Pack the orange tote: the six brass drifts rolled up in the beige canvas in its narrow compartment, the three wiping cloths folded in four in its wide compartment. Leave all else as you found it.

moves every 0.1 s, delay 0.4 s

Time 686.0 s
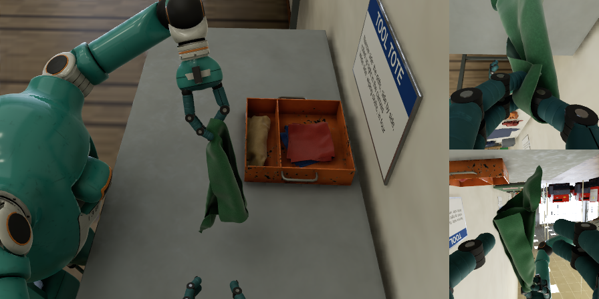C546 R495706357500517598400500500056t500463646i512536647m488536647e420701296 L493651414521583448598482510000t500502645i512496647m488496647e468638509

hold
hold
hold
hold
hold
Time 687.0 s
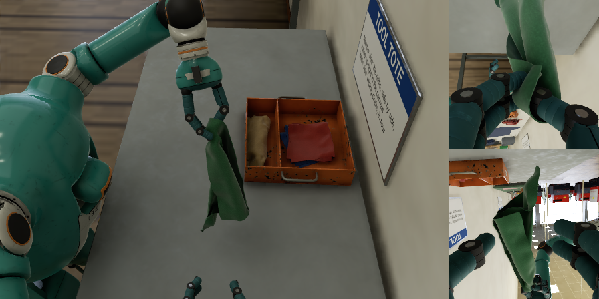C546 R495706357500517598400500500056t500463646i512536647m488536647e420701296 L493651414521583448598482510000t500502645i512496647m488496647e468638509

hold
hold
hold
hold
hold
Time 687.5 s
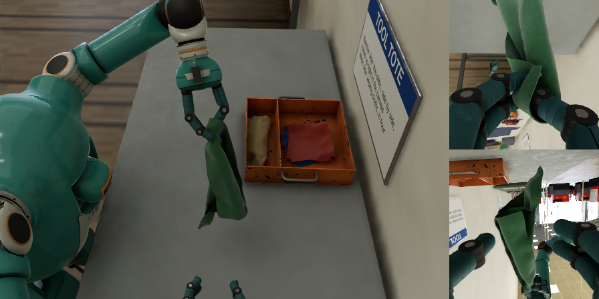C546 R495706357500517598400500500056t500463646i512536647m488536647e420701296 L493651414521583448598482510000t500502645i512496647m488496647e468638509

hold
hold
hold
hold
hold
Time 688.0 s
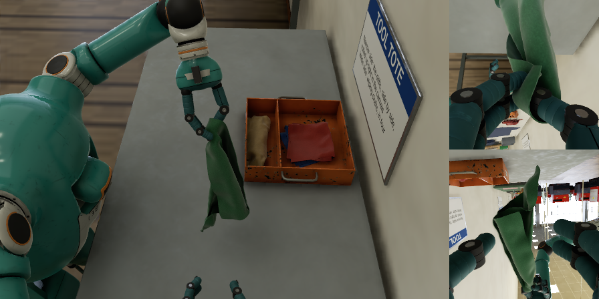C546 R495706357500517598400500500056t500463646i512536647m488536647e420701296 L493651414521583448598482510000t500502645i512496647m488496647e468638509

hold
hold
hold
hold
hold
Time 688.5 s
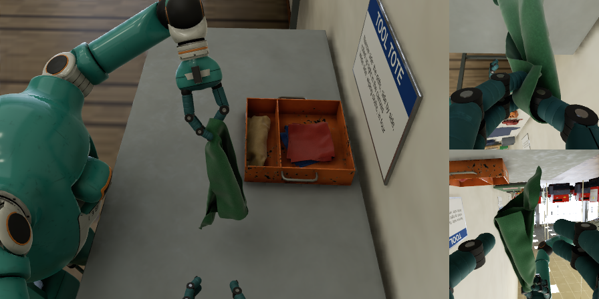C546 R495706357500517598400500500056t500463646i512536647m488536647e420701296 L493651414521583448598482510000t500502645i512496647m488496647e468638509

hold
hold
hold
hold
hold
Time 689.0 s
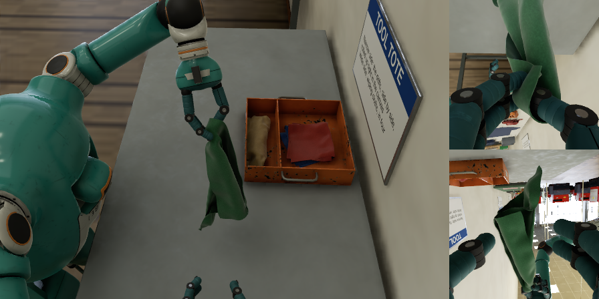C546 R495706357500517598400500500056t500463646i512536647m488536647e420701296 L493651414521583448598482510000t500502645i512496647m488496647e468638509

R502499502t500503500i500497500m500497500
R504498505t500511500i500489500m500489500e505506505
R507497508499499500500t500512500i500488500m500488500e510510508
R509496511498499500500t500512500i500488500m500488500e514511510
R512495513498498500500t500504499i500497499m500496499e518511513
R514491515498498499500t500514496i500489497m500489497e521508515
R516492517498498500500t500504499i500497499m500497499e523507517
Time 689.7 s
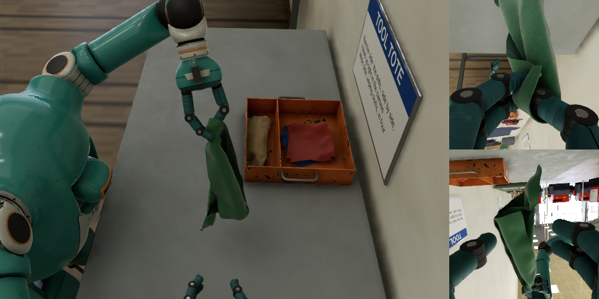C546 R496705358500518598400500500049t500466646i512533647m488533647e421702297 L493651414521583448598482510000t500502645i512496647m488496647e468638509

R517492519498498500500t500513496i500490498m500490498e525506518
R517492519497498500500t500496502i500501502m500502502e525504519
R516491519497498500500
R516491519498498500500
R515493519498498500500m500502500
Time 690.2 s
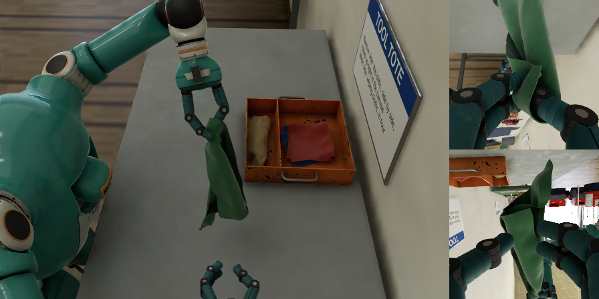C546 R501702364498521598400500497021t500482644i512520645m488519645e431707304 L493651414521583448598482510000t500502645i512496647m488496647e468638509

R513493520498498499500i500501500
R511494521497498499500
R508495521497498500500
R506496519498498500500
R504496517499498500500
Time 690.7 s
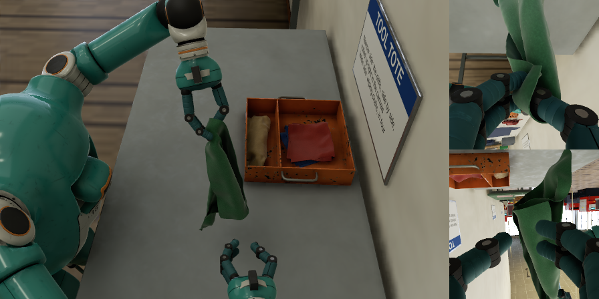C546 R511698375493525597400500493023t500479645i512519647m488520647e444706314 L493651414521583448598482510000t500502645i512496647m488496647e468638509

R504497515498499500500
R503498513498499500500
R502498511499499499500
R502498508
R502499506
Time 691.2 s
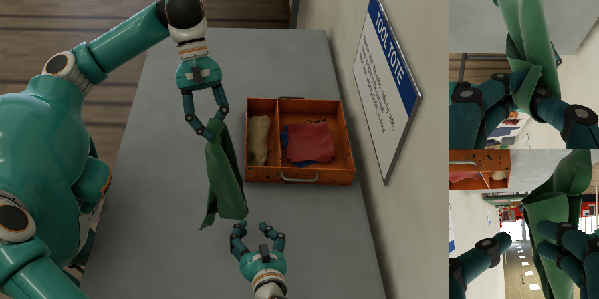C546 R515695385489529595401500489023t500479645i512520647m488520646e452703320 L493651414521583448598482510000t500502645i512496647m488496647e468638509

hold
hold
hold
R500499502499499498500t500491500i500509500m500508500
R500498505499498495500t500490500i500510500m500510500e503495501
